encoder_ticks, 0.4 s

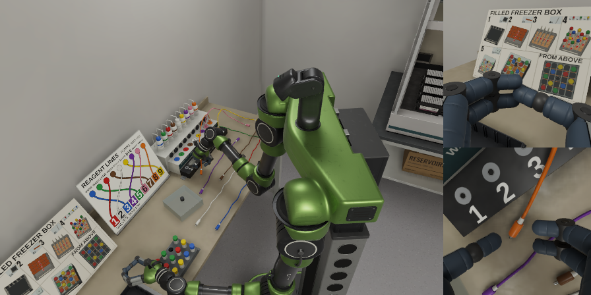R joints 52 7 102 40 -90 102, 432 -551 851, 13 -15 -98, -87 -50 -4, 32, tips 0 -25 129, 12 24 131, -12 24 131. L joints -6 2 91 81 -40 6, 689 91 953, 100 -9 -2, -9 -99 -7, 0, tips 0 5 128, 12 -4 131, -12 -4 131. Torso joints 616. Base. Camera 233 731 2121, 4 -75 -67, -100 1 -7
2639,2130,3208,2507,1022,3203,32,0,-25,129,12,24,131,-12,24,131,1984,2069,3081,2975,1594,2112,0,0,5,128,12,-4,131,-12,-4,131,616,0,0,2048

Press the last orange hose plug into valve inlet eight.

2663,2114,3146,2554,1075,3126,34,0,-27,129,12,25,130,-12,25,131,1984,2069,3081,2975,1594,2111,0,0,6,128,12,-3,130,-12,-3,130,616,0,0,2048
